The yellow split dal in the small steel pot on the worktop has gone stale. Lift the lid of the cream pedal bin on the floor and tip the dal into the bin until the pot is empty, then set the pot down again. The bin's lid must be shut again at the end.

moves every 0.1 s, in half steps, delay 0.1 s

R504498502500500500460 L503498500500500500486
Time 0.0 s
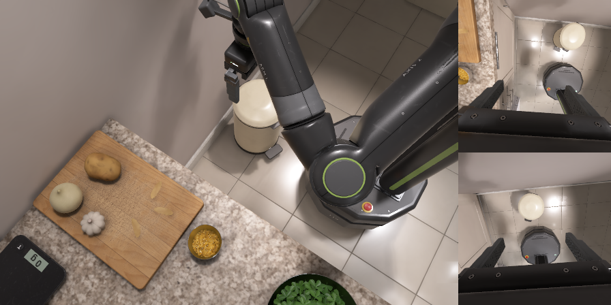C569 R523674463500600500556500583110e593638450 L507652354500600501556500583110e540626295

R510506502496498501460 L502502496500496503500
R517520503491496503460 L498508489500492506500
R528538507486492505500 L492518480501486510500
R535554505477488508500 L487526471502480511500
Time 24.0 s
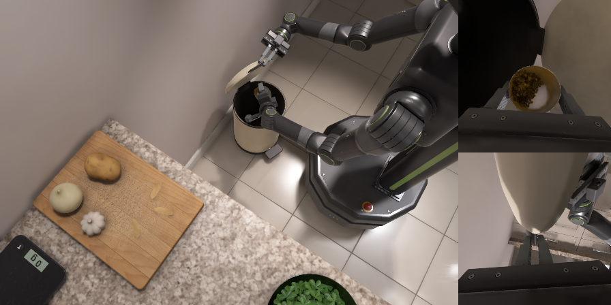C569 R523793461444511418580532449011e617768474 L528839456493547588464417542078e584785365

L504492504525490480500
L503490503526492478500
L503488500526494478500
L503486497526496481500
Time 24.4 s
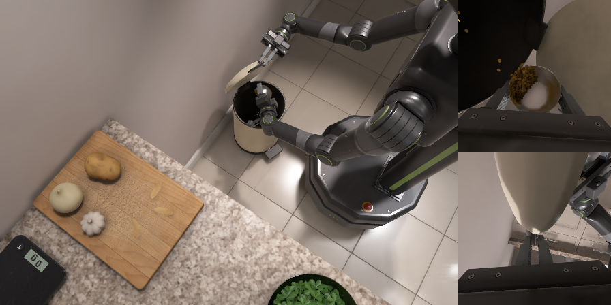C569 R523793461444511418580532449011e617768474 L529838457494530595448418523078e582785365

L503484497526496481500
L504484496525498480500
L504484493525498480500
L503484492526498481500
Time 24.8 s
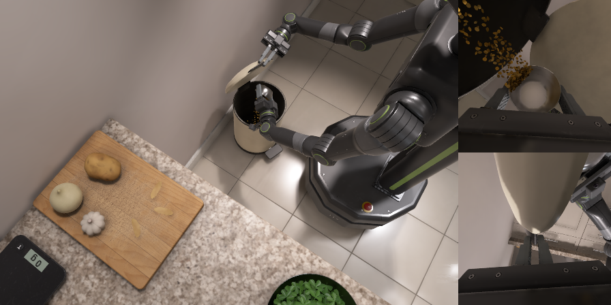C569 R523793461444511418580532449011e617768474 L529835456495512599435424506078e578784365

L503484489525500482500
L505486487523502484500
L503488492517502486500
L502490493512502492500
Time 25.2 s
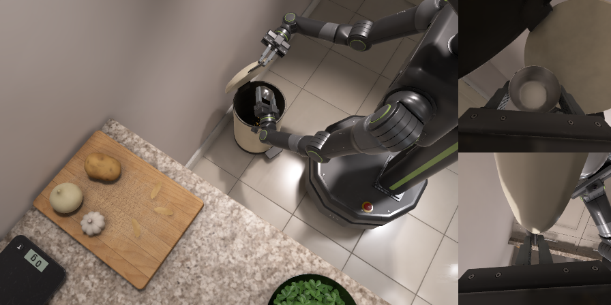C569 R523793461444511418580532449011e617768474 L530832454496496600426433494078e573782368

hold
L503496497501500499500
hold
hold
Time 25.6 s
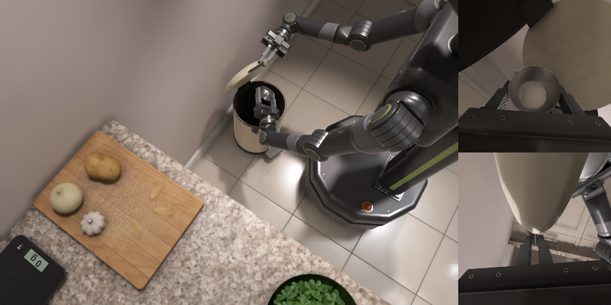C569 R523793461444511418580532449011e617768474 L530831453496494600425434493078e572781368

hold
hold
hold
hold
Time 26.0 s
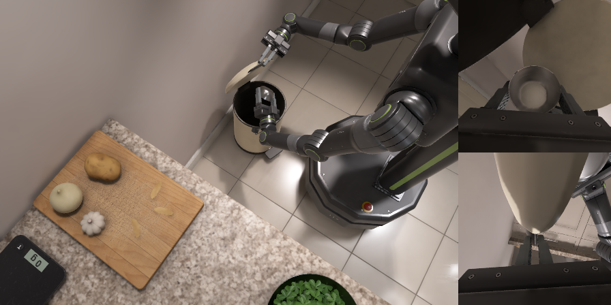C569 R523793461444511418580532449011e617768474 L530832454496494600425434493078e572781368

L500500503496500504500
L500504506488500508500
L500508508483498514500
L498512510478498518500
